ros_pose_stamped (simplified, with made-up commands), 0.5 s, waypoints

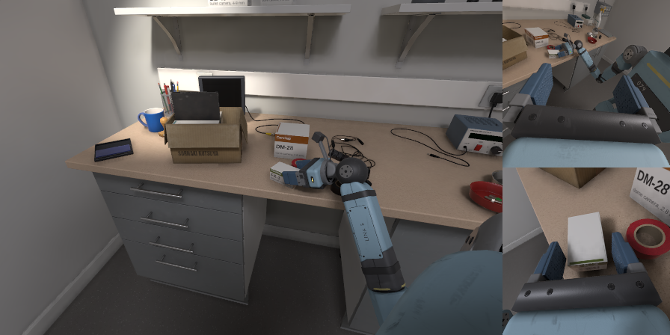R 487 -557 1024, 92 14 -37, 15 -99 0, 71. L 547 32 1359, -33 -94 -8, -94 32 13, 94. Camera 134 -60 1411, 63 -57 -53, -67 -74 0
right_pose: {position: {x: 0.4871, y: -0.5574, z: 1.0237}, orientation: {x: -0.826, y: -0.062, z: -0.558, w: 0.042}}
right_gripper: {position: 0.0714}
left_pose: {position: {x: 0.5466, y: 0.0320, z: 1.3594}, orientation: {x: 0.462, y: -0.572, z: 0.355, w: 0.577}}
left_gripper: {position: 0.0940}

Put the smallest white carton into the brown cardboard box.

right_pose: {position: {x: 0.4880, y: -0.5567, z: 1.0070}, orientation: {x: -0.826, y: -0.063, z: -0.559, w: 0.042}}
right_gripper: {position: 0.0624}
left_pose: {position: {x: 0.5465, y: 0.0320, z: 1.3595}, orientation: {x: 0.461, y: -0.572, z: 0.355, w: 0.577}}
